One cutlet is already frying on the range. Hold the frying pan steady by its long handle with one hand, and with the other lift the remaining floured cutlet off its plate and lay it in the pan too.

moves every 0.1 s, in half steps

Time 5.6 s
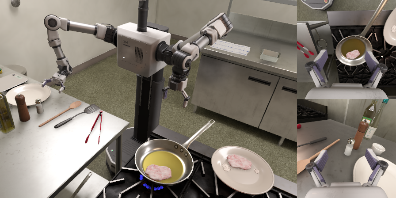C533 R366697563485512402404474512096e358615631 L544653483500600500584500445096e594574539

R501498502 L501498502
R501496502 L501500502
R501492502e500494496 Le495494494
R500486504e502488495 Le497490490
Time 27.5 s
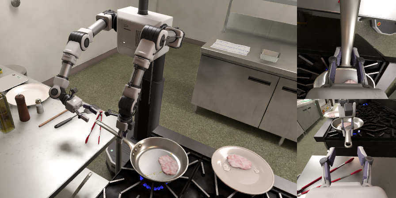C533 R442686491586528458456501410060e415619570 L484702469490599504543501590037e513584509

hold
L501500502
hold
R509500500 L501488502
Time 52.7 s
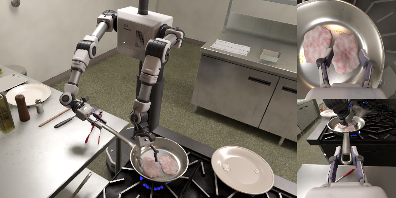C533 R457692482585530457455500411026e424630569 L519711441529578445411501455070e518597503

hold
hold
hold
hold
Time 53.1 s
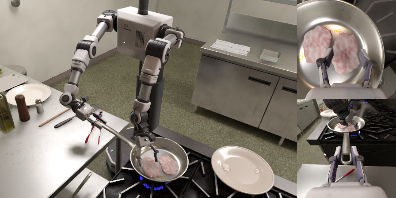C533 R457692482585530457455500411026e424630569 L519711441529578445411501455070e518597503

hold
hold
hold
hold
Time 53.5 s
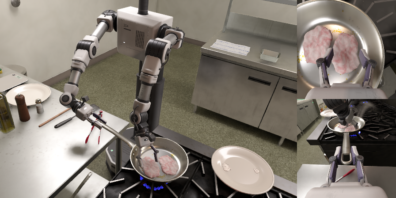C533 R457692482585530457455500411026e424630569 L519711441529578445411501455070e518597503

hold
hold
hold
hold
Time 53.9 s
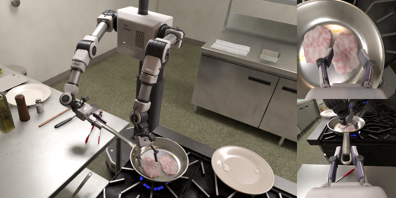C533 R457692482585530457455500411026e424630569 L519711441529578445411501455070e518597503

hold
hold
hold
hold
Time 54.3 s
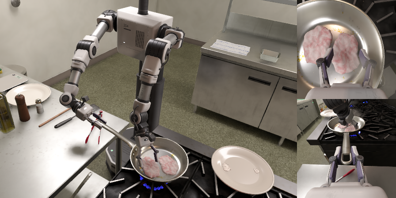C533 R457692482585530457455500411026e424630569 L519711441529578445411501455070e518597503

hold
hold
hold
hold
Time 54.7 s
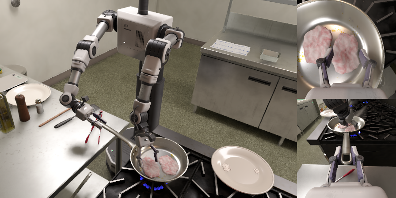C533 R457692482585530457455500411026e424630569 L519711441529578445411501455070e518597503

hold
hold
hold
hold
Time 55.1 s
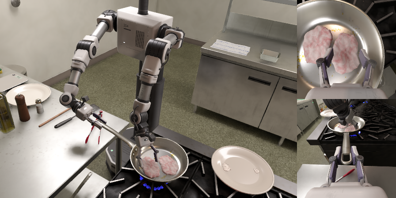C533 R457692482585530457455500411026e424630569 L519711441529578445411501455070e518597503

hold
hold
hold
hold
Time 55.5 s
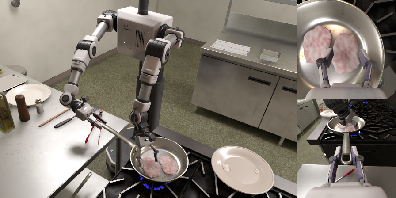C533 R457692482585530457455500411026e424630569 L519711441529578445411501455070e518597503

L495476509501498502500
L490450511503496501500
L485424514505494502500
L478410519509490505500
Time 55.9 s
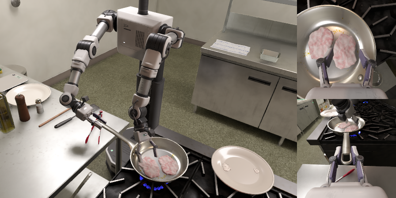C533 R457692482585530457455500411026e424630570 L516702442529580447412501453070e519589505

L464404531515482508500
R501496506500500500531 L450416539521474512500
L439448545529468515500
R499496507 L436484546532464516500
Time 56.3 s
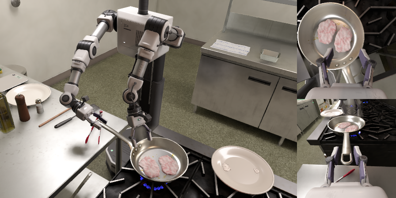C533 R457692482585530457455500411051e424631570 L507685449531588465421503438069e515575511

L437502544537464518500
L440506542540466519497
L443506543539470521497
R500494509500500500504 L445506542539472521500
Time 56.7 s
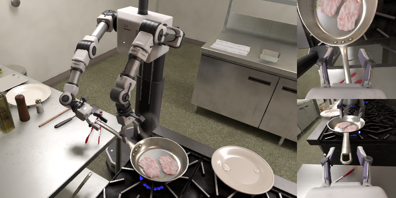C533 R457692482585530457455501411057e424630569 L494686458524597498438513422067e510580511

R482486518 L448506540537476522500
R461476525500500500509 L452514539533478522496
R440466536 L464528535525484519500
R427460542500500500506 L477544531517490512497
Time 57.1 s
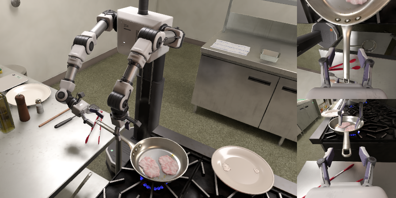C533 R449688486585530457455500411068e419621569 L484690465509597523448524418062e509588509

R427460542 L491550527508494507500
R433464537 L500550522
R451472528 L502538514501498502500
R470480521 L503522510500500500460
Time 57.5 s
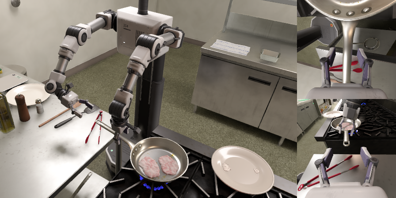C533 R435681493585530457454501411075e411611571 L483700469505596527450526418059e508595508

R484490512 L501510506500500500460
R495496507500498500503 L500502504500500500460
L502498504500500500475
hold
